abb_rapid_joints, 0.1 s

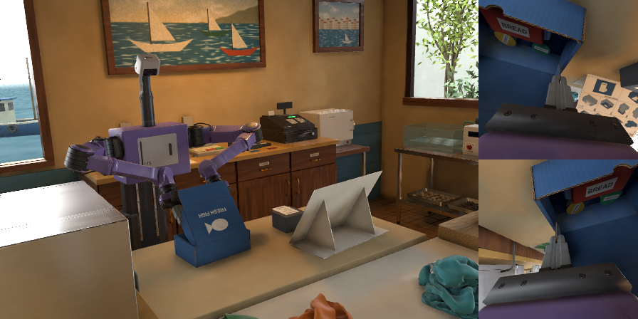R joints 99 40 64 126 -117 -88 133, 501 -107 153, 68 -2 -73, 9 99 6, 2. L joints 96 43 65 127 -119 -86 130, 503 116 150, 68 0 -73, -7 100 -6, 2. Torso joints 787. Base. Camera 1961 -888 726, -79 58 -20, 60 80 -5
T_ROB_R: MoveAbsJ [98.8,40.1,63.8,126.3,-116.5,-87.5,133.1], vmax, fine, tool0;
T_ROB_R: g_MoveTo 1.8;
T_ROB_L: MoveAbsJ [96.4,43.2,65.3,126.7,-119.1,-86.1,129.6], vmax, fine, tool0;
T_ROB_L: g_MoveTo 1.8;
Set_torso [786.7];
Set_base [0.0,0.0,0.0];

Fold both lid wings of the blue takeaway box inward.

T_ROB_R: MoveAbsJ [94.7,39.0,59.4,128.8,-129.8,-93.2,143.1], vmax, fine, tool0;
T_ROB_R: g_MoveTo 19.8;
T_ROB_L: MoveAbsJ [91.7,42.8,61.9,129.2,-132.6,-91.1,138.3], vmax, fine, tool0;
T_ROB_L: g_MoveTo 0.3;
